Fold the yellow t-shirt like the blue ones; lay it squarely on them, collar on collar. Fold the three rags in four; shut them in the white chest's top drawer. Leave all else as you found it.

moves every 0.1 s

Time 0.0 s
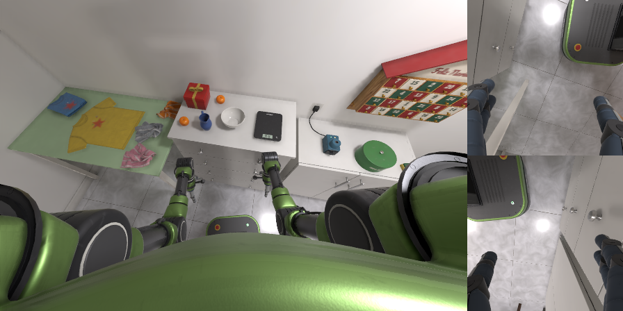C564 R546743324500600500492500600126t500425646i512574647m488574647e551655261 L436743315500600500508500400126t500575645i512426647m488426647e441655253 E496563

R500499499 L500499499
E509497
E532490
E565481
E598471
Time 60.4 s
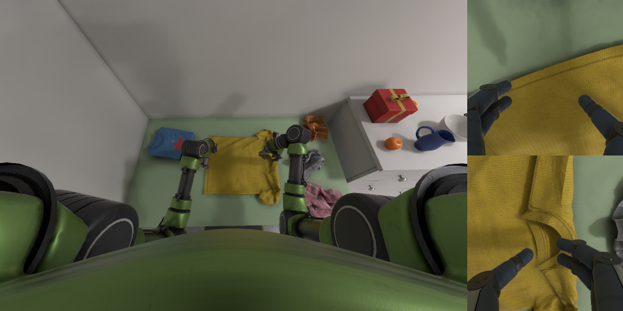C565 R544688340500600501600500496031t500476646i512523646m488523647e553655256 L465693342501600500544500590089t500554645i512448647m488448647e441655243 E500564

hold
R498500500500500498500 L501500499
R495500501500499495500 L502500499
R492501503500499491500 L504501499
R489502504500499488500 L505502499
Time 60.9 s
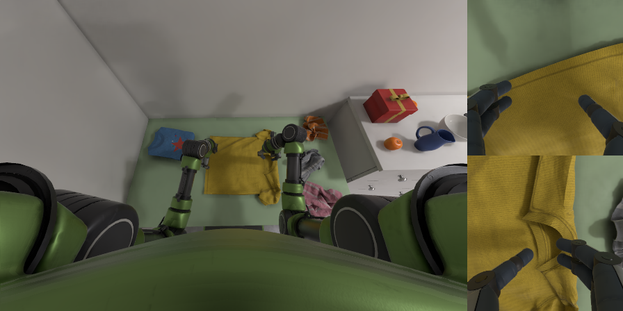C564 R543689341507600501600493497031t500476646i512523646m488523647e553655257 L466694342500600500544500590089t500554645i512448647m488448647e440655243 E500564

R488504505500498485500 L505504499
R488506505500498483500 L505505499
R490508504500498482500 L505507499
R491510503499498482500 L504508499
R494511501499498484500 L503508499
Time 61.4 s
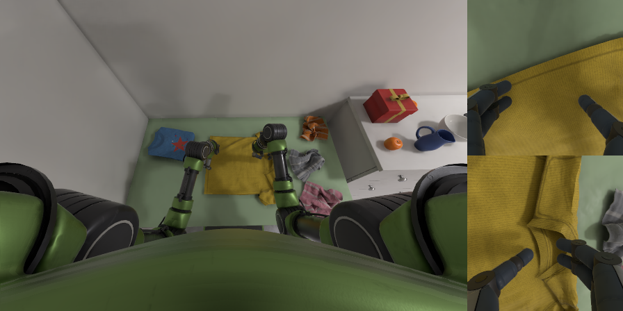C565 R539692343534594500594466500031t500476646i512523646m488523647e551655260 L468697341500600500544500590089t500554645i512448647m488448647e440655243 E500564

R496512500500498487500 L501508500500499500500
R499514499500499492500 L501508499
R501514499 L500509499
R502512499 L500508499
R502509499 L500505499
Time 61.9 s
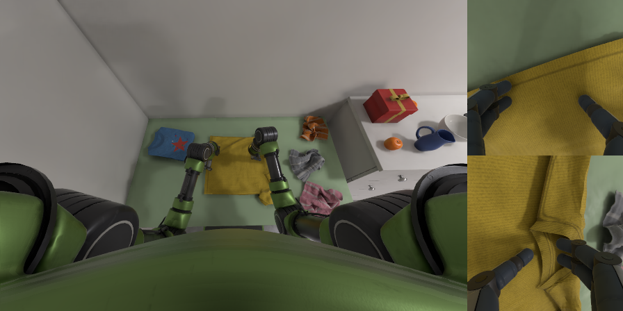C565 R539698343542591500591458501031t500476646i512523646m488523647e550655260 L469700342500600500543500590089t500554645i512448647m488448647e440655242 E500564

R501505500 L500503499
hold
hold
R500500499
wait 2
R503499499
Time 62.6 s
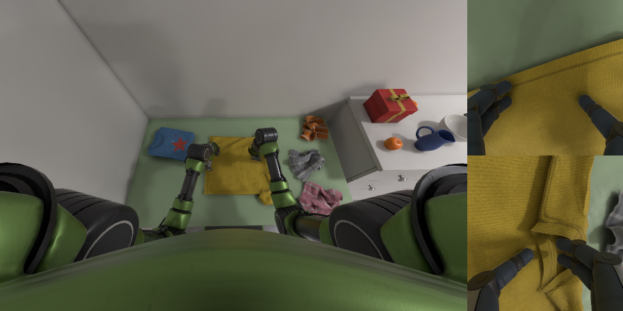C565 R539699343542591500591458501030t500476646i512523646m488523647e550655260 L469701341500600500543500590089t500554645i512448647m488448647e440655242 E500564

R506499499
R508499499
R509500499
R509500499
R509500499
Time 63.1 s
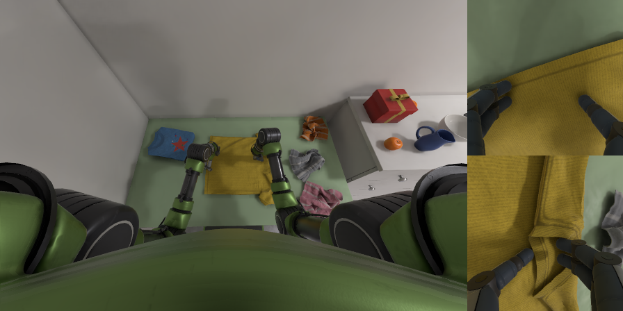C565 R543699343542591500591458501031t500476646i512523646m488523647e550655259 L469701341500600500543500590089t500554645i512448647m488448647e440655242 E500564

R509499499
R508499499
R506499499
hold
hold
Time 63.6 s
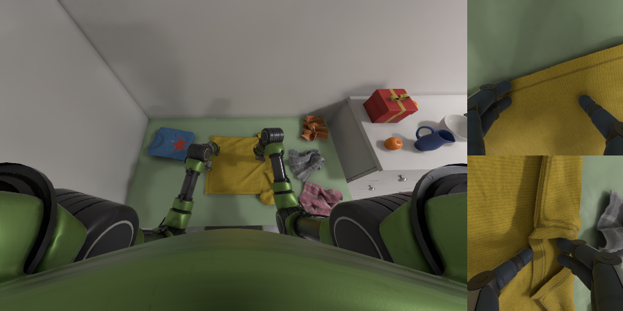C565 R545699343542591500591458501031t500476646i512523646m488523647e551655259 L469701341500600500543500590089t500554645i512448647m488448647e440655242 E500564

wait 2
R500500500500499500500
L500501499
hold
L500502499
hold
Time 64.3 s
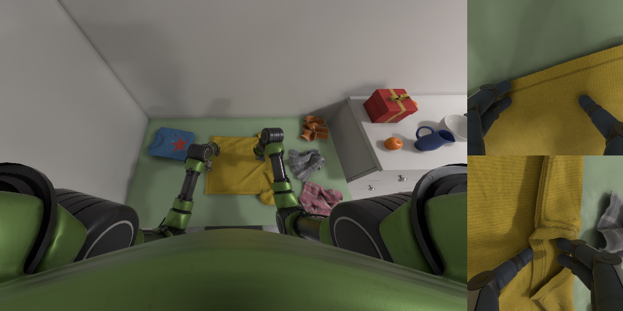C565 R545699343542591501591458502031t500476646i512523646m488523647e551655259 L469702341500600500543500590089t500554645i512448647m488448647e440655242 E500564

L500501499
L500502499
Lm500499500
L500501499i500499500
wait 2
L498501499
L495501499
L492501499
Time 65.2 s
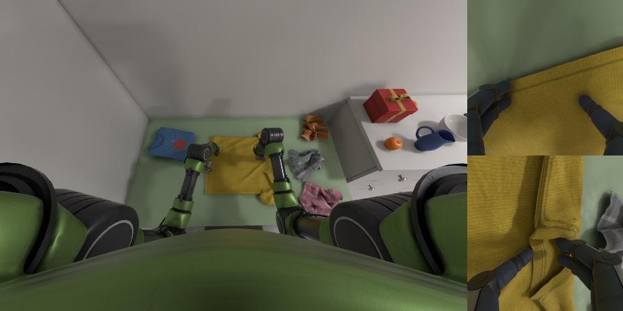C564 R545699343542591501591458502031t500476646i512523646m488523647e551655259 L468702342500600500543500590090t500554645i512447647m488447646e440655242 E500564

L490501499
L489501499
L489501499
L489501499
L489501499
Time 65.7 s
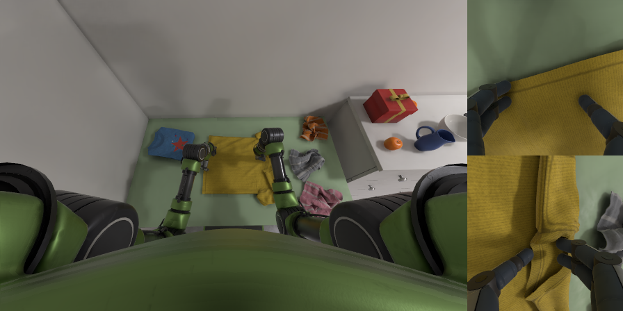C564 R545699343542591501591458502031t500476646i512523646m488523647e551655259 L463702342500600500543500590090t500554645i512447647m488447646e440655241 E500564

L492501499
L495501498
L497501498
hold
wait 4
Rt500506500i500495500m500495500
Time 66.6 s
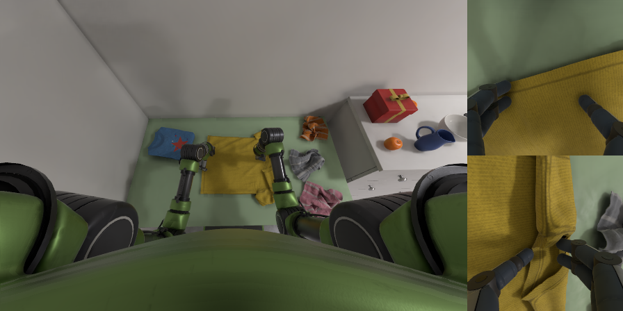C564 R545699343542591501591458502031t500476646i512523646m488523647e551655259 L462702342500600500543500590090t500554645i512447647m488447646e441655241 E500564

hold
Rt500506500m500495500 Lm500499501
Rt500506500i500495500m500495500
Rt500506500i500495500m500495500
Rt500506500i500495500m500495500 Lm500499500
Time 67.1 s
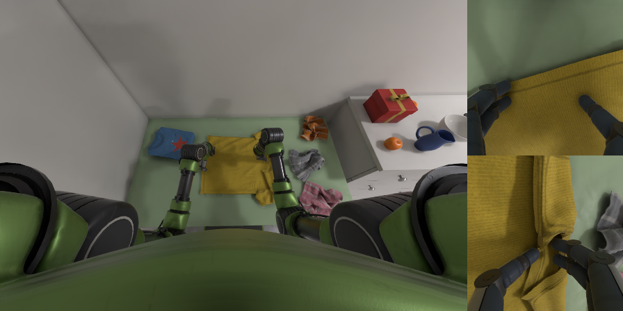C564 R545699343542591501591458502015t500485646i512516647m488516647e551655259 L462702342500600500543500590090t500554645i512447647m488447647e441655241 E500564

Rt500506500i500495500m500494500
Rt500506500i500495500m500494500
Rt500506500i500495500m500494500
Rt500506500i500495500m500494500
Rt500506500i500495500m500494500
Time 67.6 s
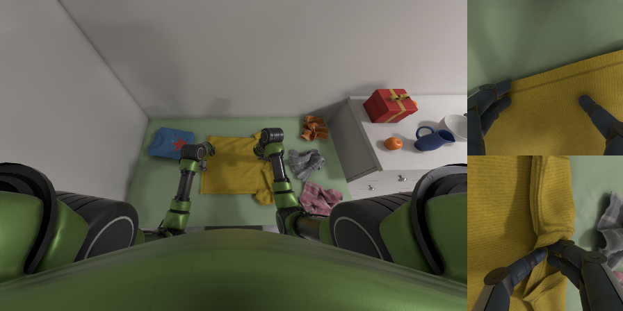C564 R545699343542591501591458502000t500493646i512509647m488508647e551655259 L462702342500600500543500590090t500554645i512447647m488447647e441655241 E500564

Rt500506500i500495500m500494500
Ri500495500m500494500
Ri500493499
Ri500492499
Rt500515492i500488494m500488494 Lm500499499
Rt500527483i500479488m500478488
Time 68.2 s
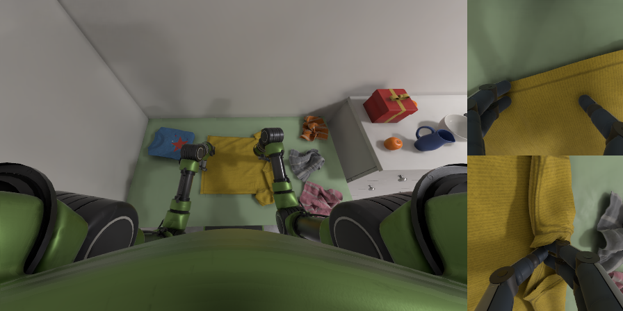C564 R545699343542591501591458502000t500496647i512506648m488503648e551655259 L462702342500600500543500590090t500554645i512447647m488447647e441655241 E500564

Rt500535474i500471482m500471482
Ri500473483 Lm500499500
Rt500527479i500476485m500476484
Rt500519485i500483490m500483489
Ri500486492m500486491
Rm500486491
Ri500486491 Lm500500501
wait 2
Li500501500
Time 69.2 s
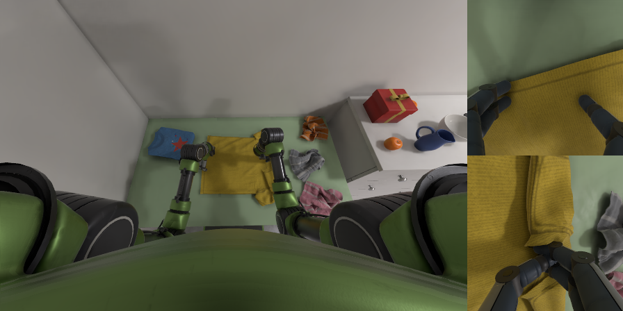C564 R545699343542591501591458502000t500510638i512494641m488491641e551655259 L462702342500600500543500590090t500554645i512447647m488447647e441655241 E500564

hold
R500499499
R502496499
R504492499
R506490499
R507489499
R507489499 Li500499500
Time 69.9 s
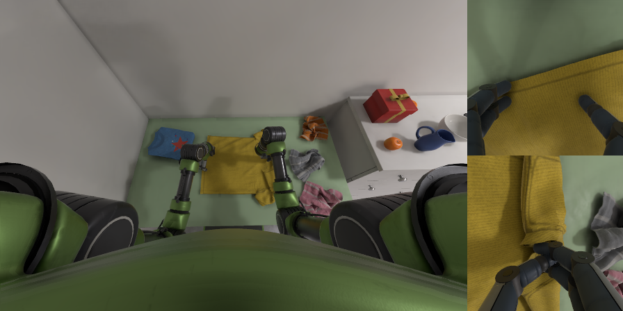C564 R547696343542591501591458502000t500510638i512494641m488491641e551655259 L462702342500600500543500590090t500554645i512447647m488447647e441655241 E500564

R507489499
R507489499
R506489500
R504492500
Rt500484507i500510505m500513505
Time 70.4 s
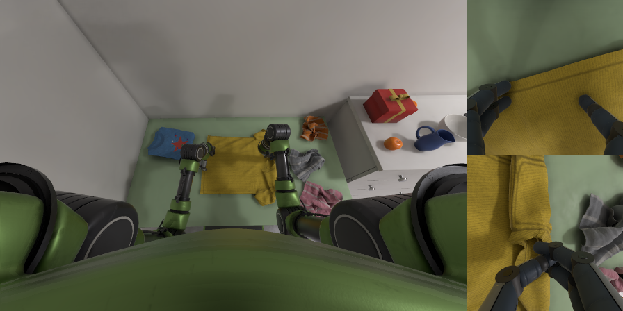C564 R550692343542591501591458502000t500510638i512494641m488491641e551655260 L462702342500600500543500590090t500554645i512447647m488447647e441655241 E500564

Rt500485507m500513506
Rt500486506i500509505
R500500499 Li500501500
Ri500508504 Li500501500
Rt500488504 Li500501500
Ri500509504 Li500499500
Rt500488504i500509505m500510505 Li500499500
Ri500510505m500511505
hold
Rt500489504 Lm500500499
Rm500512506 Li500501500
Ri500511506 Li500501500
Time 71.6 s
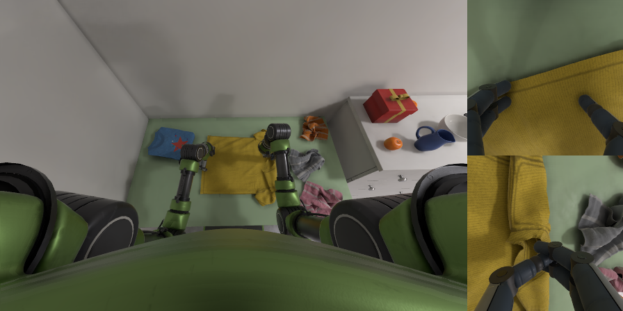C564 R550692343542591501591458502000t500504639i512494643m488493643e551655260 L462702342500600500543500590090t500554645i512447646m488447646e441655241 E500564

Rt500489504 Li500501500
Ri500512506 Li500499500
Rt500489503m500513506 Lm500500501
Rm500513506
Rm500513506
Rt500491503i500512506m500513506
Rm500513506
Rt500491502
Rm500513506
Rm500513506
R500499499t500491502
R499498499501501500500t500481504i500527510m500527510 Li500500501
R497496499501503501500t500453508i500550513m500552513 L499501499
R494494498502505502500t500436506i500577509m500572510 L498501499
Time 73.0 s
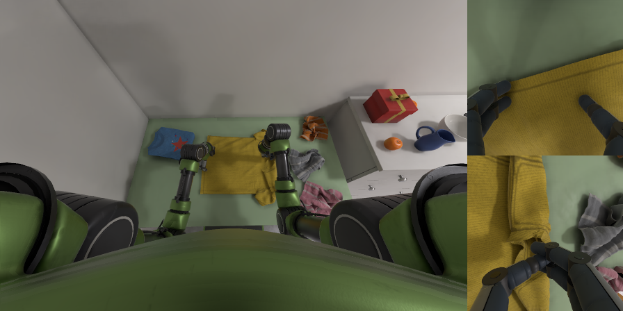C564 R550691343542591501591458500000t500500637i512491642m488490642e551655260 L462702342500600500543500590090t500554645i512447647m488447646e441655241 E500564

R491492498502506504500t500429504i500576509m500579508 L497501499
R489491497503508505500i500542495m500548495 L497501499i500500499
R488490497503509505500t500481497i500517494m500521494 L497501499
R487490496504510505500i500510495m500507496 L497501499
R486491496504511505500t500499502i500504497 L496501499
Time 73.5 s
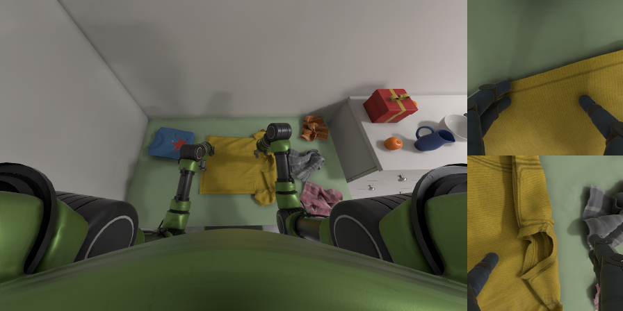C564 R545687342536593500593465487123t500428642i512568650m488568649e551655258 L461702342500600500543500590090t500554645i512447646m488447647e441655241 E500564

R485492496504511505500i500501498 L496501499
R485493497504510505500i500499499m500500499 L496501498
R485494498504510506500t500501501i500499499m500500499 L496501498
R485496498503510506500t500501501 L496501499
R485498498503510506500 L496501499m500499501
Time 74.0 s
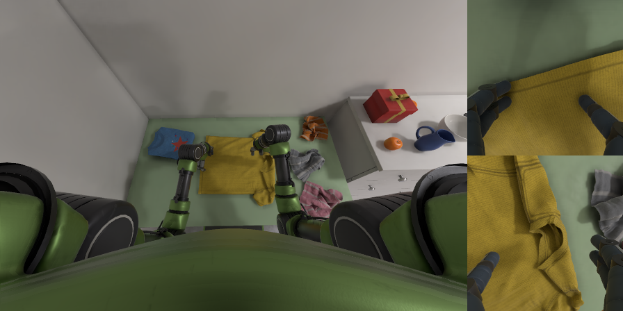C564 R539685342529596500592473472122t500429644i512568648m488568648e551655256 L459702342500600500543500590090t500554645i512447646m488447647e441655241 E500564

R485500497502510505500m500500499 L496501499
R484501497502511505500 L495501499
R484501498502511506500t500501501i500500499 L495501499
R483501498502511506500 L495501499
R483502498501510506500 L496501499
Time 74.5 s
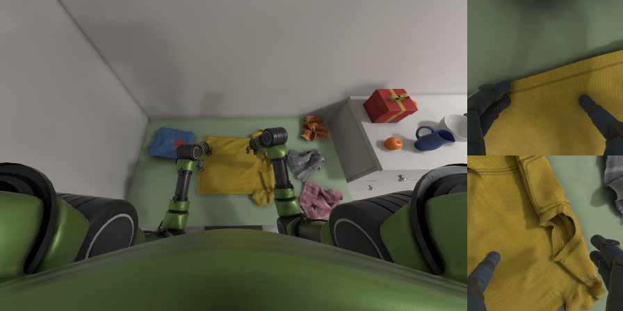C564 R531685341519598499587483455121t500430645i512568647m488568647e551655253 L458702342500600499543500590090t500554645i512447646m488446647e441655241 E500564

R483503498501510506500 L496501499
R483504498501510506500 L495501499m500501500
R482505498502511506500 L495501499
R482505498502511506500 L495501499
R483505498502511506500 L496501499
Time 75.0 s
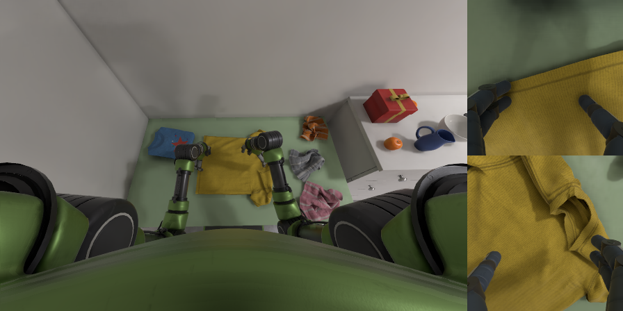C564 R523687340510599499580491440121t500431646i512568646m488568647e552655251 L456702342500600499543500590090t500554645i512447646m488447647e441655240 E500564

R484506498501511506500 L495501499m500500499
R484507498501511505500 L495501499
R484508498502510505500 L494501499
R484509499502509504500 L495501499
R485511499501507504500 L495501499
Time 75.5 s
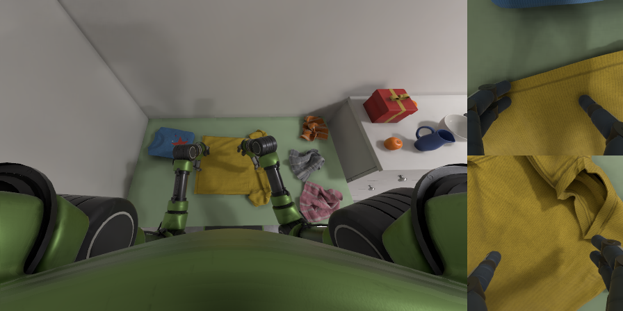C564 R516690340503600500570498429121t500431646i512568646m488568647e553655248 L454702342500600500543500590090t500554645i512447646m488447646e441655240 E500564

R486514499501505502500 L495501499
R488517499500503501500 L495501499i500500501m500500501
R491515499500502500500 L495501499
R494512499
R496506499 Lm500500501
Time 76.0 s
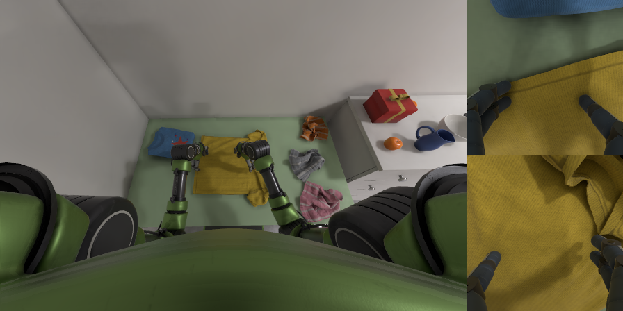C564 R510697340500600500566500424121t500431646i512568646m488568647e553655247 L452702342500600500543500590090t500554645i512447647m488447646e442655240 E500564

R498503499 L499501499
hold
L499501499
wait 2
R501502499500501500500
R502505499 Li500500499
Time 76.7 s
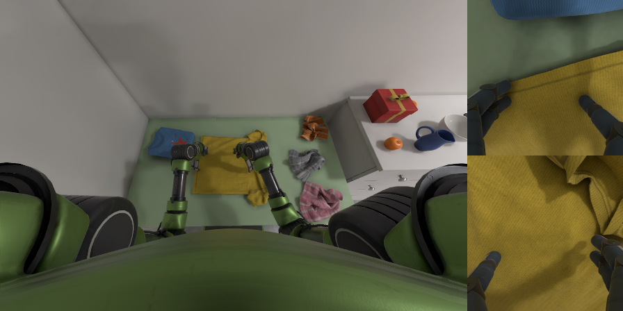C564 R510698340500600500565500424121t500431646i512568646m488568647e553655247 L452702342500600499543500590090t500554645i512447647m488447647e442655240 E500564

R504507499500502501500
R506507499500502501500
R509505499500503500500
R513503499500504500500
R516501499501504500500
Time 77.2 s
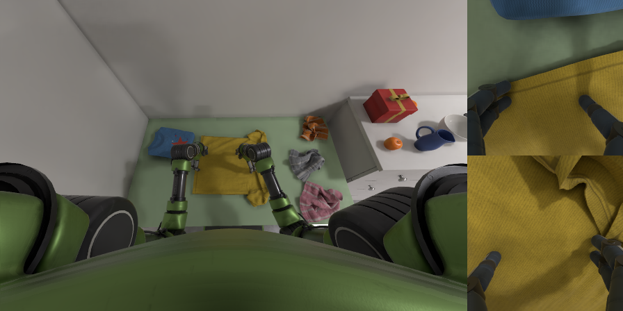C564 R512701340500600500563500422121t500431646i512568646m488568647e554655246 L452702342500600499543500590090t500554645i512447646m488447647e442655240 E500564

R518500499501504500500
R520499499500504500500 Lm500500499
R522499500500504500500
R522500500500504500500
R522500500500504500500
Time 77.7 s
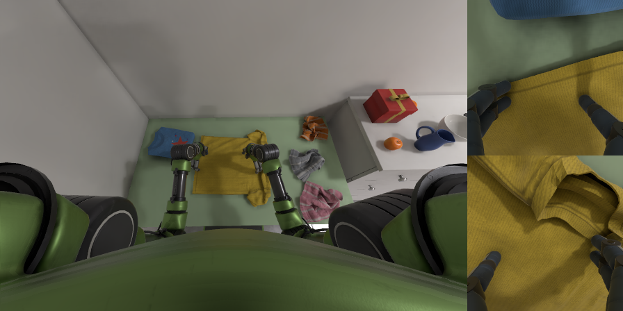C564 R521701340499600500558501418121t500431646i512568646m488568647e554655242 L452702342500600500543500590090t500554645i512447646m488447646e442655240 E500564

R522500499500504500500
R522499499500504499500 Li500500501m500500501
R521500499500504499500
R520499499500504500500
R520500499500505500500
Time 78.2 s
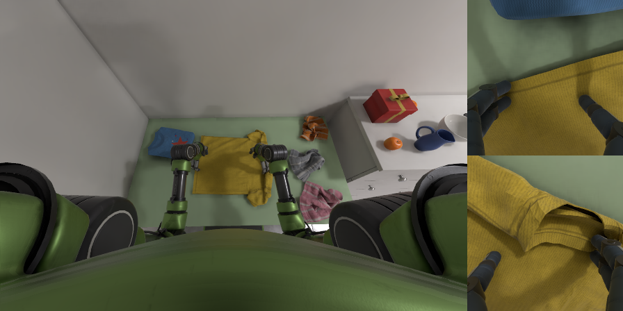C564 R532701340499600500552500415121t500431646i512568646m488568647e554655240 L452702342500600500543500590090t500554645i512447647m488447646e442655240 E500564

R520499499500505500500
R520500499500505499500
R520500500500504499500
R520500499500504499500
R520499499500505500500
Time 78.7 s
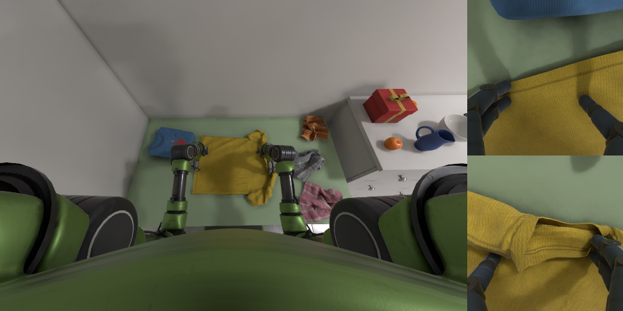C564 R541701340500600500546500411121t500431646i512568646m488568647e553655239 L452702342500600500543500590090t500554645i512447647m488447647e442655240 E500564

R520499499500505500500
R519499500500505500500
R519500500500505500500 Lt500500501
R520500499501505500500
R520500499501504500500
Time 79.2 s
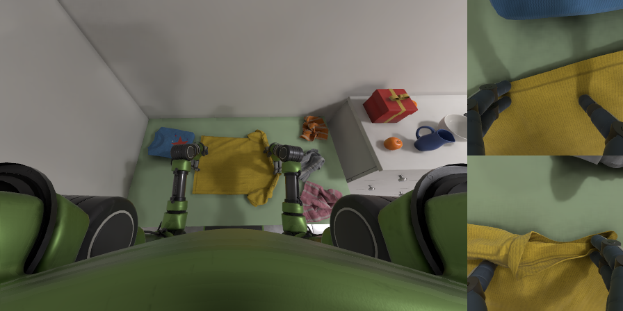C564 R550701340499600500538500408121t500431646i512568646m488568647e552655238 L452702342500600500543500590090t500554646i512447647m488447647e442655240 E500564

R520499499500504499500
R520499499500504499500 Lt500499500i500501500m500502501
R520499500500505499500 Lt500494500i500505500m500506501
R520499499500505500500 Lt500488500i500509500m500510500
R519499500500505500500 Lt500488500i500510500m500511500
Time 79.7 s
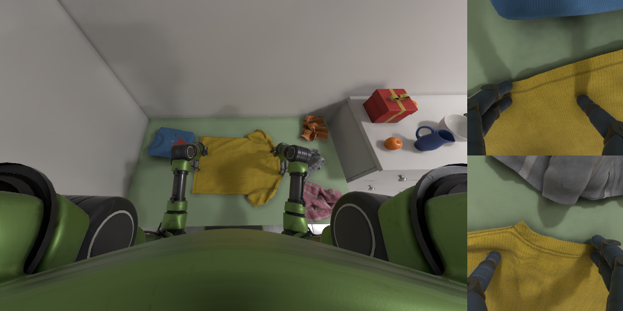C564 R558701340500600500533500405121t500431646i512568646m488568647e550655239 L452702342500600500543500590086t500552646i512449647m488448647e442655240 E500564

R518499499500504500500 Lt500492500
R516498499500503500500 Lt500495499i500506500m500508500
R513498499500502500500 Lt500496499i500505500
R509498500500502500500
R505499500 Li500503500m500505500
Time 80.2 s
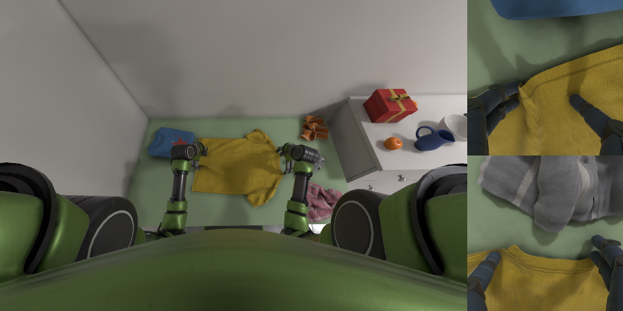C564 R566701340499600500527500404121t500431646i512568646m488568647e550655240 L452702342500600500543500590065t500541645i512459647m488458646e442655240 E500564

Li500503500
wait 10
L500500499
hold
L500501499
hold
hold
hold
hold
R500496499 L500497499
